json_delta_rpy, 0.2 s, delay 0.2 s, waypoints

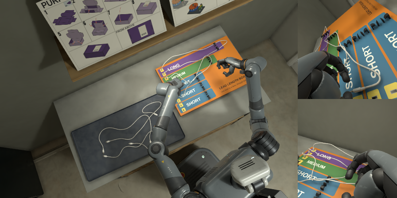R 495 -424 178, 9 49 -86, 98 -18 0, 13, tips 17 26 107, 26 67 109, 6 44 75, -13 40 67. L 613 -178 50, 7 -2 -100, -3 100 -3, 8, tips 17 -29 107, 25 -63 108, 6 -44 74, -13 -40 66. Base. Camera 286 218 1508, 25 -14 -96, -63 -77 -5

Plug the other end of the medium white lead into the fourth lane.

{"right": {"position": {"x": -0.9, "y": -0.8, "z": 0.0}, "rotation": {"roll": 0.0, "pitch": -0.2, "yaw": 0.4}, "thumb": {"thumb_x": 0.1, "thumb_y": -0.2, "thumb_z": 0.0}, "index": {"index_x": -0.2, "index_y": 0.1, "index_z": -0.1}, "middle": {"middle_x": 0.0, "middle_y": -0.2, "middle_z": -0.5}, "ring": {"ring_x": -0.2, "ring_y": 0.0, "ring_z": -0.5}}, "left": {"position": {"x": -1.3, "y": -1.5, "z": -22.0}, "rotation": {"roll": 0.0, "pitch": 0.0, "yaw": 2.5}, "grip": 0.09, "thumb": {"thumb_x": 0.0, "thumb_y": 0.0, "thumb_z": 1.0}, "index": {"index_x": 0.1, "index_y": -0.7, "index_z": 0.5}, "middle": {"middle_x": 0.0, "middle_y": 0.0, "middle_z": 1.3}, "ring": {"ring_x": 0.0, "ring_y": 0.0, "ring_z": 1.3}}}
